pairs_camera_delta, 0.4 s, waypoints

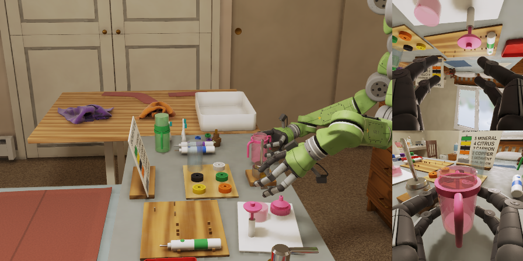R 240 62 1709, -81 34 -48, -58 -29 76, 53, tips 18 -34 146, 18 34 146, -18 34 146, -18 -34 146. L 182 132 1214, -70 54 46, -27 40 -88, 60, tips 18 38 147, 18 -38 147, -18 -38 146, -18 38 146. Base. Camera 1517, 0 -94 -35

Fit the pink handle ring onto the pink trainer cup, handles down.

R: position x=+0 y=+11 z=+4 rotation rx=+0.0 ry=+0.1 rz=-0.2 grip=-15 thumb thumb_x=+0 thumb_y=+28 thumb_z=-9 index index_x=+0 index_y=-40 index_z=-15 middle middle_x=+0 middle_y=-41 middle_z=-16 ring ring_x=+0 ring_y=+40 ring_z=-16 | L: position x=+3 y=+19 z=-12 rotation rx=-4.5 ry=-1.6 rz=-2.8 grip=+1 thumb thumb_x=+0 thumb_y=+0 thumb_z=+0 index index_x=+0 index_y=+0 index_z=+0 middle middle_x=+0 middle_y=+0 middle_z=+0 ring ring_x=+0 ring_y=+0 ring_z=+0 | base forward=+0 left=+0 turn_left=+0.0
